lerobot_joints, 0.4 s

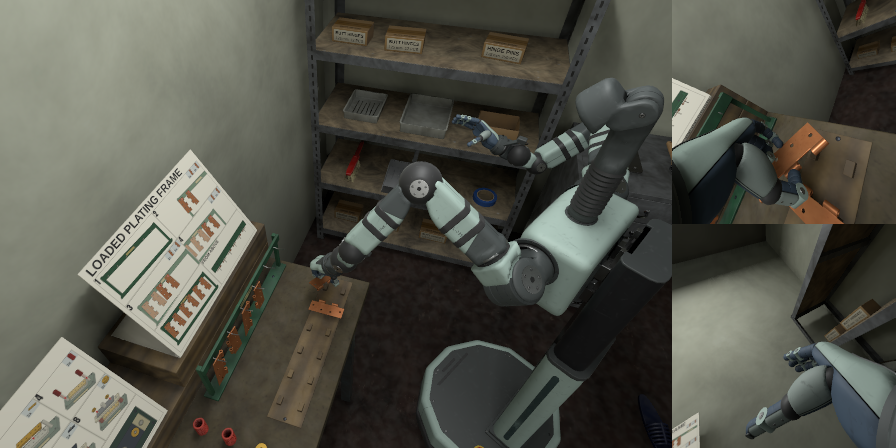R joints 119 69 23 132 -64 12 -35, 479 -177 335, 38 91 17, 83 -41 37, 81, tips 13 -10 103, 18 89 104, 3 90 105, -11 90 102. L joints 129 8 -38 107 -38 8 -15, 497 384 82, -6 -3 -100, -100 -4 6, 23, tips 13 -15 91, 13 -63 91, 5 -37 56, -8 -35 50. Torso joints 720. Base. Camera -71 869 1103, 50 -47 -73, -68 -73 -1
{"right_j1.pos": 118.7, "right_j2.pos": 68.9, "right_j3.pos": 23.3, "right_j4.pos": 131.7, "right_j5.pos": -64.3, "right_j6.pos": 11.7, "right_j7.pos": -35.3, "right_grip.pos": 100, "right_thumb_x.pos": 12.5, "right_thumb_y.pos": -10.3, "right_thumb_z.pos": 103.3, "right_index_x.pos": 17.8, "right_index_y.pos": 89.0, "right_index_z.pos": 104.3, "right_middle_x.pos": 3.3, "right_middle_y.pos": 89.6, "right_middle_z.pos": 105.3, "right_ring_x.pos": -10.6, "right_ring_y.pos": 89.9, "right_ring_z.pos": 102.2, "left_j1.pos": 129.1, "left_j2.pos": 7.7, "left_j3.pos": -38.4, "left_j4.pos": 107.0, "left_j5.pos": -37.8, "left_j6.pos": 8.2, "left_j7.pos": -15.4, "left_grip.pos": 28, "left_thumb_x.pos": 13.4, "left_thumb_y.pos": -15.0, "left_thumb_z.pos": 90.6, "left_index_x.pos": 13.5, "left_index_y.pos": -63.0, "left_index_z.pos": 91.5, "left_middle_x.pos": 5.2, "left_middle_y.pos": -37.4, "left_middle_z.pos": 55.9, "left_ring_x.pos": -8.4, "left_ring_y.pos": -35.4, "left_ring_z.pos": 49.6, "t1.pos": 720.2, "forward.pos": 0.0, "left.pos": 0.0, "turn_left.pos": 0.0}

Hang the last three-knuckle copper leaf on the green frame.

{"right_j1.pos": 118.7, "right_j2.pos": 68.9, "right_j3.pos": 23.3, "right_j4.pos": 131.7, "right_j5.pos": -64.3, "right_j6.pos": 11.7, "right_j7.pos": -35.3, "right_grip.pos": 100, "right_thumb_x.pos": 12.5, "right_thumb_y.pos": -10.3, "right_thumb_z.pos": 103.3, "right_index_x.pos": 17.8, "right_index_y.pos": 89.0, "right_index_z.pos": 104.3, "right_middle_x.pos": 3.3, "right_middle_y.pos": 89.6, "right_middle_z.pos": 105.3, "right_ring_x.pos": -10.6, "right_ring_y.pos": 89.9, "right_ring_z.pos": 102.2, "left_j1.pos": 131.7, "left_j2.pos": 1.7, "left_j3.pos": -31.1, "left_j4.pos": 116.7, "left_j5.pos": -10.5, "left_j6.pos": 27.5, "left_j7.pos": 31.5, "left_grip.pos": 9, "left_thumb_x.pos": 13.9, "left_thumb_y.pos": -23.5, "left_thumb_z.pos": 88.6, "left_index_x.pos": 14.5, "left_index_y.pos": -54.1, "left_index_z.pos": 88.4, "left_middle_x.pos": 5.2, "left_middle_y.pos": -37.4, "left_middle_z.pos": 54.0, "left_ring_x.pos": -8.4, "left_ring_y.pos": -36.1, "left_ring_z.pos": 47.9, "t1.pos": 720.2, "forward.pos": 0.0, "left.pos": 0.2, "turn_left.pos": 0.0}
